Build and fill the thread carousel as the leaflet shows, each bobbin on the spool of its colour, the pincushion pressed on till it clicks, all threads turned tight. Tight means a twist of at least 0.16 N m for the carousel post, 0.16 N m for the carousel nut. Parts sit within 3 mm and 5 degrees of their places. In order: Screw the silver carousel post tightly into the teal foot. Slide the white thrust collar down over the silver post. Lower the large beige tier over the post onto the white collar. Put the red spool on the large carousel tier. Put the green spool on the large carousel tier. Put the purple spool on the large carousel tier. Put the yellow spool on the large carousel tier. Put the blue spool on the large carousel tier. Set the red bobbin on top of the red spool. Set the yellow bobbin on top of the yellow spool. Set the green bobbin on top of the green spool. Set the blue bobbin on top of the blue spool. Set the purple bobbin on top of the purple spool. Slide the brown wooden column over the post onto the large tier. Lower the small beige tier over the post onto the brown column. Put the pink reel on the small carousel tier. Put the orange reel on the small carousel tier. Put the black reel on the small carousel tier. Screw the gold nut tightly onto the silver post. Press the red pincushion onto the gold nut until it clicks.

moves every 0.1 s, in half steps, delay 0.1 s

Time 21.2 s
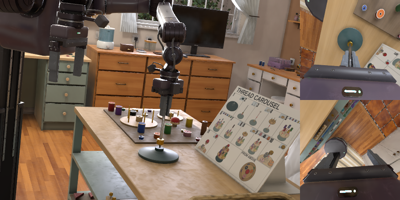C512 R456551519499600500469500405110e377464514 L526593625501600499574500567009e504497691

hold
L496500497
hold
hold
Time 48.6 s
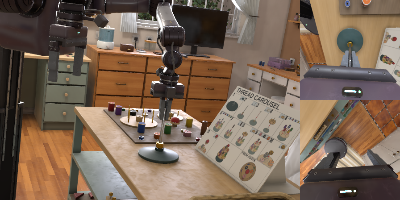C512 R456551519499600500469500405110e377464514 L526597626500600499600500506009e504495689

L495500497500618500500
L495500497500618500500e497478483
L494500499500616500500e498486489
L494500499500616500500
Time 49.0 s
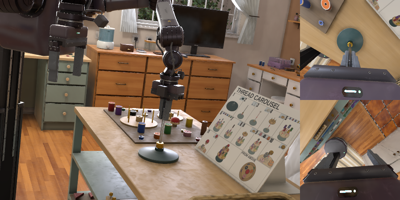C512 R456551519499600500469500405110e377464514 L526597626499600499567500426009e503490686

L494500499500616500500e502508498
L494500499500618500500e504516501
L494500499500616500500e503512496
L494500499500616500500e502512498
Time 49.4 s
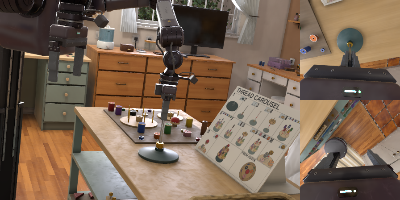C512 R456551519499600500469500405110e377464514 L526598626499600500485500401009e503490685

L494500499500618500500
L494500499500616500500e502508498
L494500499500616500500e504514503
L494500501500618500500e502508498
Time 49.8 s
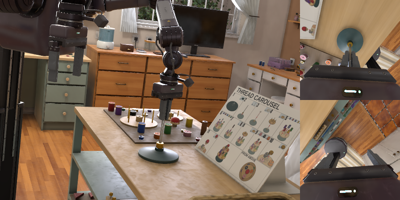C512 R456551519499600500469500405110e377464514 L526598626500600500414500449009e503490685

L494500501500616500500e502510498
L494500499502618500500e502510498
L495502497502618500500e502510498
L495502497500618500500e502510500
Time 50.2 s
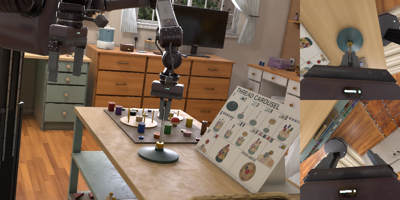C512 R456551519499600500469500405110e377464514 L526598626501600501406500534009e503490684

L494502499500618502500e500502498
L496502499500610502532
L496502499500570500500
hold
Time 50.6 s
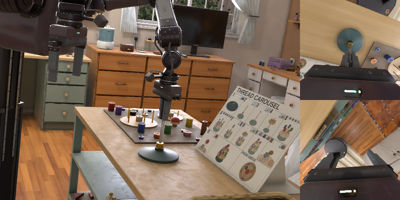C512 R455551519499600500469500405110e377464514 L526598625501600500453500588010e502487684

hold
hold
hold
hold
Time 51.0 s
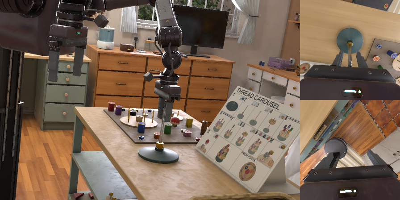C512 R456551519499600500469500405110e377464514 L527598626501600500454500589042e502487684

hold
hold
L496500499503500495500
L496502499506500489500
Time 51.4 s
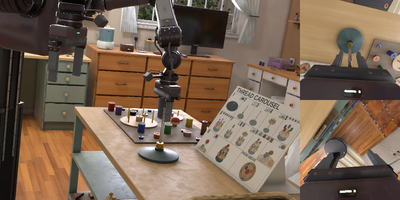C512 R456551519499600500469500405110e377464514 L527598626502600501454500589042e502487683

L496504499512500480500
L498506500516500471500
L498506498520500463500e503514456
L500510500523500458500e506532452
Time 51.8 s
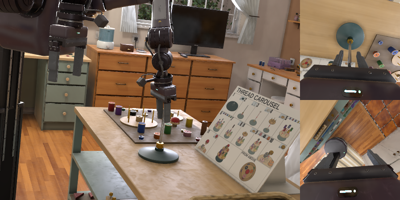C512 R455551519499600500469500405110e377464514 L527599626523597512454500589042e502486675

L498520500523500458500e503540437
L498532500520500461500
L496548499517500467500
L494562499513500476500
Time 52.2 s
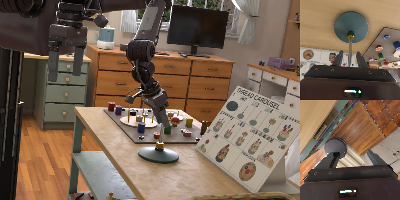C512 R456551519499600500469500405110e377464514 L528605626549583525455500589042e501496657

L494566499507500487500
L496562499504500493500
L496552499
L496536499500500500460
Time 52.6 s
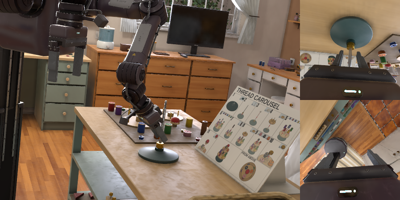C512 R456551519499600500469500405110e377464514 L528618626555579528454500589042e499507649

L496522499500500500460
L494512499500500500460
hold
L496500499500500500461
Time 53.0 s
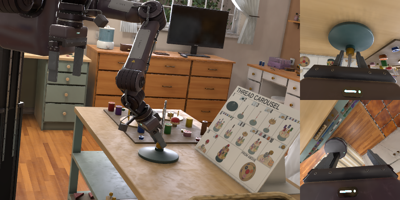C512 R456551519499600500469500405110e377464514 L527621626555579528455500589025e498509649

hold
hold
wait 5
L496500499500514500500e516496534
L496500497500528500500e520500553
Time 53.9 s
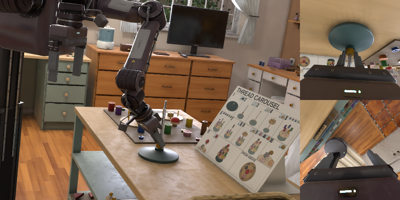C512 R455551519499600500469500405110e377464514 L527621626556579526458500591025e499509650

L496500497500536500500e527500569
L495502497500542500500e525498577
L495502497500540500500e521494576
L493500496502534500500
